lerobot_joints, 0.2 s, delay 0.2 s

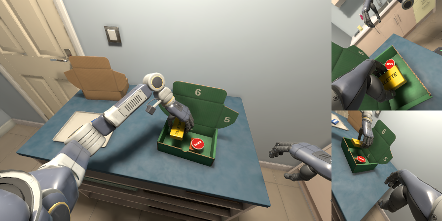R joints 89 35 -51 125 70 -96 -22, 380 -297 1027, 18 10 -98, 87 45 21, 49, tips 15 15 124, 21 79 125, 4 79 126, -12 79 122, -28 81 109. L joints 23 61 -57 73 83 -89 -57, 506 41 962, 0 0 -100, 12 99 0, 50, tips 15 -13 125, 21 -77 125, 4 -77 125, -12 -77 122, -27 -75 109. Torso joints 601. Base. Head 12 45. Camera 113 16 1465, 69 15 -71, 21 -98 0
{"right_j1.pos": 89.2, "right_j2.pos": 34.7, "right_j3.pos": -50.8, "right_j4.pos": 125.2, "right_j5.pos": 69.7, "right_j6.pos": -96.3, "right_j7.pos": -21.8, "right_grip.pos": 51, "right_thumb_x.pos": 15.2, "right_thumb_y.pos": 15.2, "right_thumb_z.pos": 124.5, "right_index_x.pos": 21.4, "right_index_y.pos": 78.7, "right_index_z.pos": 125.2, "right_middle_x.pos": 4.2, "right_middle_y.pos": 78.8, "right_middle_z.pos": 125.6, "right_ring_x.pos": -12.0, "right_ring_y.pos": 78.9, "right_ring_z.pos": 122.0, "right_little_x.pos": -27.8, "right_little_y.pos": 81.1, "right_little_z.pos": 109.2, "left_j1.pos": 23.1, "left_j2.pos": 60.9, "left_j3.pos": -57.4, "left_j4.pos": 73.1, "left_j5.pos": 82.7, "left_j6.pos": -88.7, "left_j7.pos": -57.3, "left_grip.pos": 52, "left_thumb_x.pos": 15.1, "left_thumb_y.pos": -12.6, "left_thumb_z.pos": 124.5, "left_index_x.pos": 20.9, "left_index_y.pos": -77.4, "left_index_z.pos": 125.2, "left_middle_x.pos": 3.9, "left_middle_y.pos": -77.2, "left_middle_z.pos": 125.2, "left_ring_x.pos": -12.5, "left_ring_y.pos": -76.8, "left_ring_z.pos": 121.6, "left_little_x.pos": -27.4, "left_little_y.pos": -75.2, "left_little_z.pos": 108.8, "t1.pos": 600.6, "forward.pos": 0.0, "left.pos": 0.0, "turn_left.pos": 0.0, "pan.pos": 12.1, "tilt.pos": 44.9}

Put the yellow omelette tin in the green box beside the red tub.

{"right_j1.pos": 89.1, "right_j2.pos": 34.9, "right_j3.pos": -50.6, "right_j4.pos": 125.2, "right_j5.pos": 69.8, "right_j6.pos": -96.3, "right_j7.pos": -21.6, "right_grip.pos": 51, "right_thumb_x.pos": 15.4, "right_thumb_y.pos": 15.2, "right_thumb_z.pos": 124.4, "right_index_x.pos": 21.4, "right_index_y.pos": 78.7, "right_index_z.pos": 125.2, "right_middle_x.pos": 4.2, "right_middle_y.pos": 79.1, "right_middle_z.pos": 125.2, "right_ring_x.pos": -12.0, "right_ring_y.pos": 79.6, "right_ring_z.pos": 121.5, "right_little_x.pos": -27.9, "right_little_y.pos": 81.2, "right_little_z.pos": 109.2, "left_j1.pos": 23.5, "left_j2.pos": 54.3, "left_j3.pos": -61.2, "left_j4.pos": 68.6, "left_j5.pos": 79.3, "left_j6.pos": -82.4, "left_j7.pos": -64.5, "left_grip.pos": 36, "left_thumb_x.pos": 14.6, "left_thumb_y.pos": -36.1, "left_thumb_z.pos": 120.7, "left_index_x.pos": 20.2, "left_index_y.pos": -65.9, "left_index_z.pos": 123.8, "left_middle_x.pos": 4.6, "left_middle_y.pos": -71.1, "left_middle_z.pos": 123.5, "left_ring_x.pos": -12.1, "left_ring_y.pos": -74.4, "left_ring_z.pos": 121.9, "left_little_x.pos": -27.2, "left_little_y.pos": -73.5, "left_little_z.pos": 108.8, "t1.pos": 599.7, "forward.pos": 0.0, "left.pos": 0.0, "turn_left.pos": 0.0, "pan.pos": 12.1, "tilt.pos": 44.9}
